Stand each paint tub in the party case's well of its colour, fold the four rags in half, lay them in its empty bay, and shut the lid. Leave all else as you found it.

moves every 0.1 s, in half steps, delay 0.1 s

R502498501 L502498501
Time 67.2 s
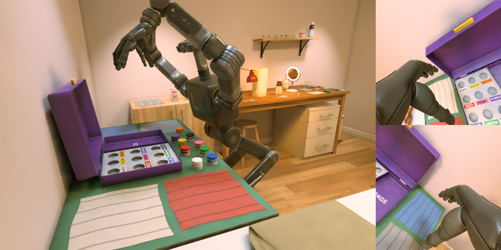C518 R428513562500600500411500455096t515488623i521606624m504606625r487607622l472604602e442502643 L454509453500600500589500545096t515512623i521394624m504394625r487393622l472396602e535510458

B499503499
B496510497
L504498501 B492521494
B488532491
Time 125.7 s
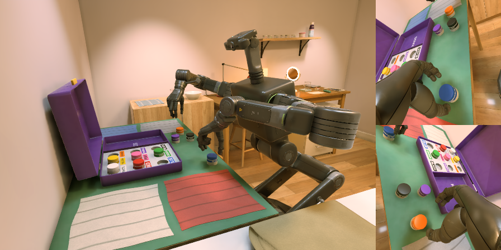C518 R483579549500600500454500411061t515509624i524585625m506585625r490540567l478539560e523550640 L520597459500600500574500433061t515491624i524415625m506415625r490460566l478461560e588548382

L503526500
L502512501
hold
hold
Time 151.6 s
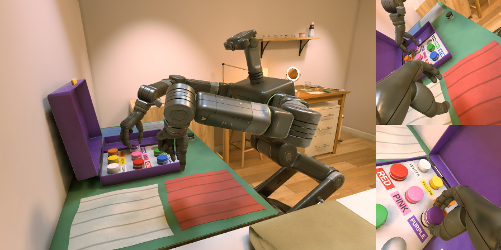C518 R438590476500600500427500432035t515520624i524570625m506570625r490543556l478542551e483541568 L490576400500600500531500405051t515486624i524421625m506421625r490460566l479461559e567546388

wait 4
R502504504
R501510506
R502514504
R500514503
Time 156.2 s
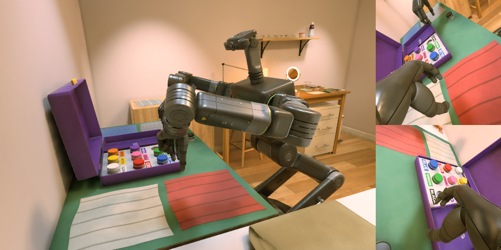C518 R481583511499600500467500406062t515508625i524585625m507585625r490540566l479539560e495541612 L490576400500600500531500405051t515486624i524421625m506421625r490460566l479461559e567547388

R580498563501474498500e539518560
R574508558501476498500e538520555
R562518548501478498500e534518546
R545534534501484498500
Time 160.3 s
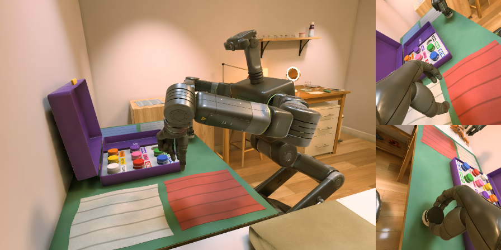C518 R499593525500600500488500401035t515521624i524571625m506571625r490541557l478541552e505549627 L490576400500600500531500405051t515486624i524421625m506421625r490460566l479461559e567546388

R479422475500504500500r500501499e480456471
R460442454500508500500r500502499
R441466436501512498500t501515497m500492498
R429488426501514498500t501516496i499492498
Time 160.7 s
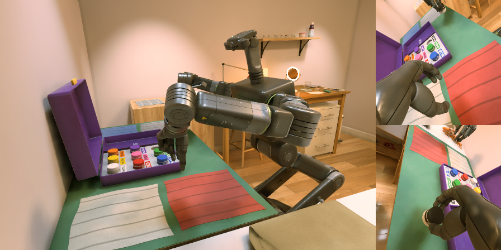C518 R491581516500600500483500402034t514521624i524570625m506571625r490543556l478542551e499542617 L490576400500600500531500405051t515486624i524421625m506421625r490460566l479461559e567546388

R427496422500516500500t502517496m500491497
R429500423499516502500e460488426
R430498424499514502500e466488425
R429496426499514502500e470490421
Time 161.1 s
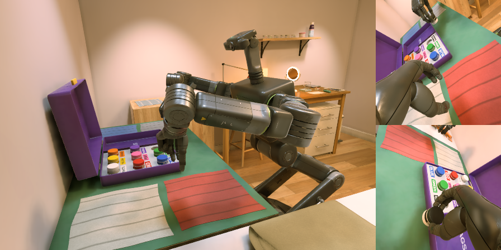C518 R475581500501600501472501404034t515521624i524570625m507571625r490543556l478542551e490539600 L490576400500600500531500405051t515486624i524421625m506421625r490460566l479461559e567546388

R430500427499514502500e472498417
R435504434499514502500e479500428
R446510446499512502500
R465526466499508502500
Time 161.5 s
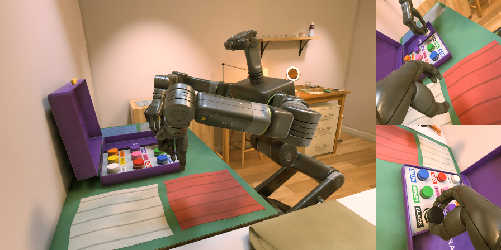C518 R462582486501600501464501407034t515521624i524570625m507571625r490543556l478542551e485538585 L490576400500600500531500405051t515486624i524421625m506421625r490460566l479461559e567547388

R483540483
R494540498
R500530503
R503514503
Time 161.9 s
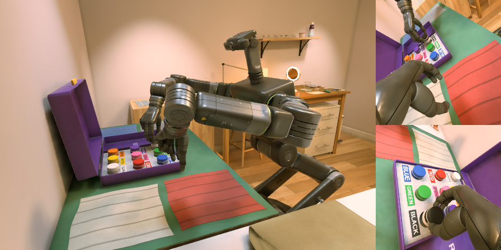C518 R460589483501600500462501407034t515521624i524570625m507571625r490543556l478542551e484542583 L490576400500600500531500405051t515486624i524421625m506421625r490460566l479461559e567546388

R503504503
R502498501499500502500
hold
hold
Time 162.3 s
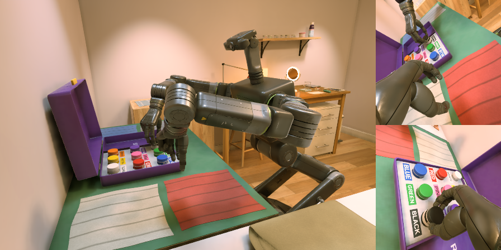C518 R460590483500600500462500407034t515521624i524570625m507571625r490543556l478542551e484543583 L490576400500600500531500405051t515486624i524421625m506421625r490460566l479461559e567546388

R500502503
R500508503
R500514503
R502514504
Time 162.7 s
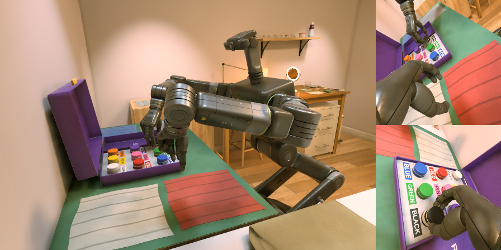C518 R460592483500600500462500407034t515521624i524570625m507571625r490543556l478542551e484544583 L490576400500600500531500405051t515486624i524421625m506421625r490460566l479461559e567546388

R503514503
R503512503
R502508501
hold
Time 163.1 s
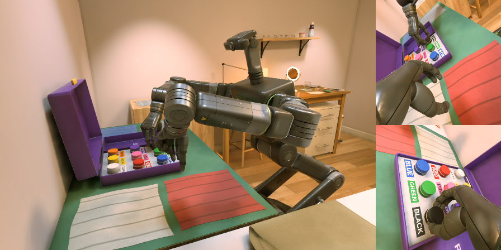C518 R460595483500600500462500407034t515521624i524570625m507571625r490543556l478542551e484545583 L490576400500600500531500405051t515486624i524421625m506421625r490460566l479461559e567546388

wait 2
Rt501508499i499496499m500496499
Rt500499500i500499500m500499500
Ri500501500m500501500
Rt500499500i500502500m500502500
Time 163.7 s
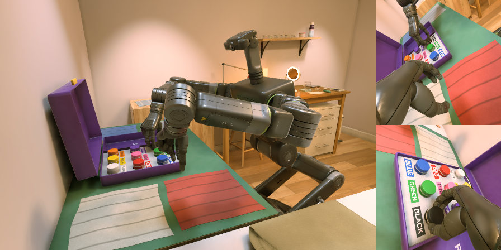C518 R460595483500600500462500407036t515520624i524571625m507571625r490543556l478542551e484545583 L490576400500600500531500405051t515486624i524421625m506421625r490460566l479461559e567546388

Rt500499500i500503500m500503500
Rt500498500i500503500m500503500
Rt500494500i500507500m500507500r500498504l500499503
Rt500495500
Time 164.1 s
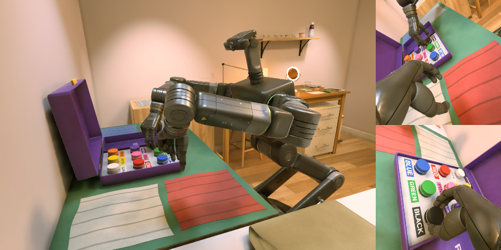C518 R460595483500600500462500407041t515518624i525574625m507574625r490543556l478542551e484545583 L490576400500600500531500405051t515486624i524421625m506421625r490460566l479461559e567546388

Ri499505500r500498507l501498506
Rt500499500l500499503
Rl500500503
Rr500500502l500500502
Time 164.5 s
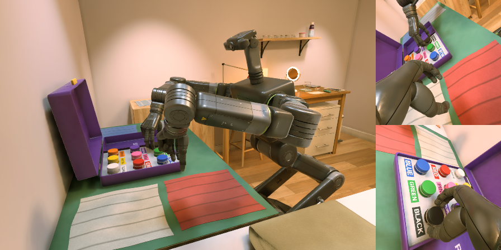C518 R460595483500600500462500407051t515514624i524580625m507580625r490541563l478540556e484545583 L490576400500600500531500405051t515486624i524421625m506421625r490460566l479461559e567546388

Rr500500502
Rr500500502
Rr500500502l500500501
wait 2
R500486503t500495500i500505500m500506500l501499501e501488496
R500474503
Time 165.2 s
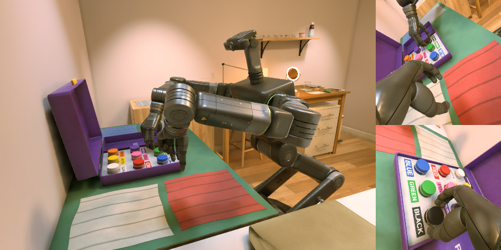C518 R460595483500600500462500407051t515513624i524580625m507580625r490541566l478540559e484544583 L490576400500600500531500405051t515486624i524421625m506421625r490460566l479461559e567547388

R503454503
R510446498500498500500i500502500
R530446486500492500500
R554456469500482500500
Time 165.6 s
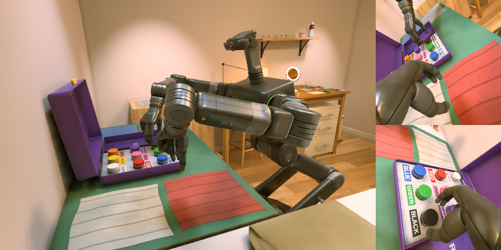C518 R461586483500600500463500407061t515509624i524585625m507586625r490541566l479539559e484540582 L490576400500600500531500405051t515486624i524421625m506421625r490460566l479461559e567546388

R575474456500474500500
R588490450500472500500e497492459
R592498448500472500500e498492455
R593496447498470499500e498498449
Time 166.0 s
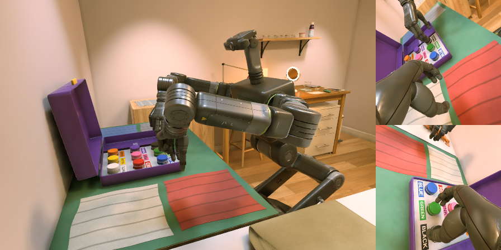C518 R476582473500600500480500402062t515509624i524585625m507586625r490541566l479539559e484537574 L490576400500600500531500405051t515486624i524421625m506421625r490460566l479461559e567546388

R590498447498470499500e499500445
R589500449498470499500
R590498447497470500500
R592498448497470500500
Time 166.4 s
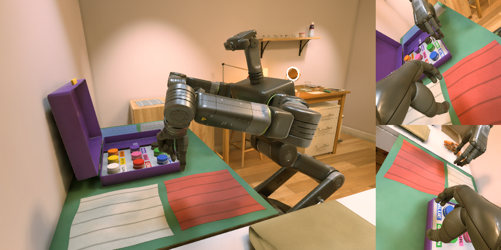C518 R495582462500600500502500400062t515509624i524585625m507586625r490541566l479539559e484537562 L490576400500600500531500405051t515486624i524421625m506421625r490460566l479461559e567546388

R588496450500472500500
R582496454500474500500e512500435
R573498459498476499500e514500439
R558498467497482500500
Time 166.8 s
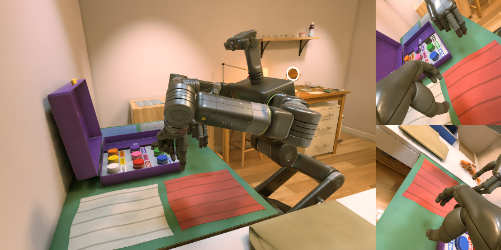C518 R513582451500600500522499402062t515509624i524585625m507586625r490541566l479539559e487537549 L490576400500600500531500405051t515486624i524421625m506421625r490460566l479461559e567546388

R543498479498488499500
R529498487500492500500
R515498494500494500500
R506498499
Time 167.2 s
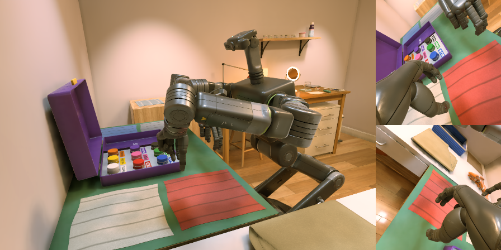C518 R521582446500600499530499405062t515509624i524585625m507586625r490541566l479539559e488538543 L490576400500600500531500405051t515486624i524421625m506421625r490460566l479461559e567546388

hold
hold
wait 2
L502496504
L499496507 B500502500
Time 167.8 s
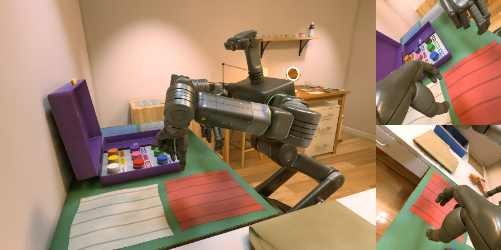C518 R521582446500600499531499405062t515509624i524585625m507586625r490541566l479539559e488538543 L490576400500600500531500405051t515486624i524421625m506421625r490460566l479461559e567546388

L498498512 B500504500
L497498513 B499506500
L496498515 B499508500
L493496521 B499510500
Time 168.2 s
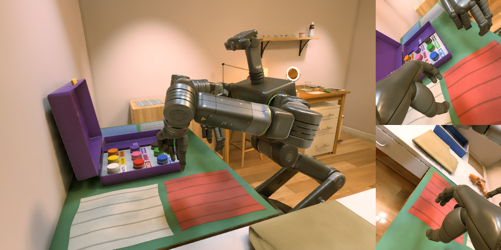C518 R522582444501600499531499405062t515509624i524585625m507586625r490541566l479539559e489538541 L490576400500600500531500405051t515486624i524421625m506421625r490460566l479461559e568546386

L494498523 B499511500
L491498526 B499511500
L490496528 B499512500
L490496531 B499514500
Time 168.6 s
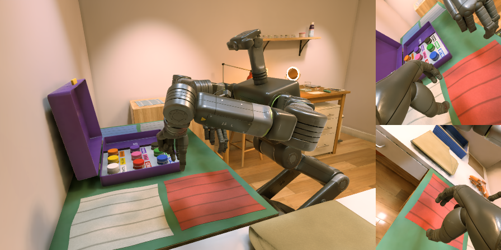C518 R524582439500600499531499405062t515509624i524585625m507586625r490541566l479539559e491538537 L490576401500600500531500405051t515486624i524421625m506421625r490460566l479461559e568546382

L490498531 B499515500
L490498531 B498516500
L488498534e486494507 B498516500
L488496537 B498516500
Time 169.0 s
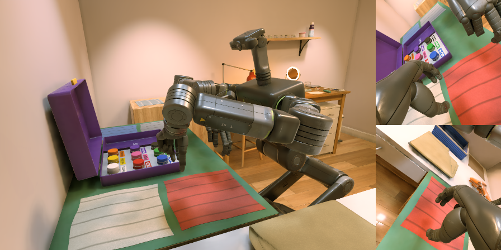C518 R526582433501600499531499405062t515509624i524585625m507586625r490541566l479539559e494538531 L490576401500600500531500405051t515486624i524421625m506421625r490460566l479461559e568546377

L488496534 B499516501
L488498534 B499517500
L488498534 B499517500
L488498534 B498516500
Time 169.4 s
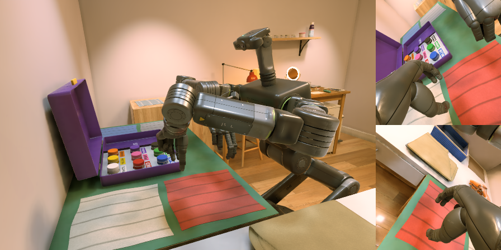C518 R529582427501600499531499405062t515509624i524585625m507586625r490541566l479539559e496538524 L490576400500600500531500405051t515486624i524421625m506421625r490460566l479461559e568546372

L489496532 B498515500
L489496532 B499515500
L490496531 B499514500
L490498525 B499513500
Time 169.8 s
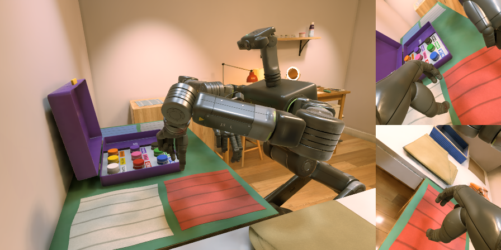C518 R532582421500600499531499405062t515509624i524585625m507586625r490541566l479539559e499538518 L490576401500600500531500405051t515486624i524421625m506421625r490460566l479461559e568546368

L492498525 B499512500
L494496523e492496506 B499510500
L495498519e492494506 B499509500
L496496517 B499507500
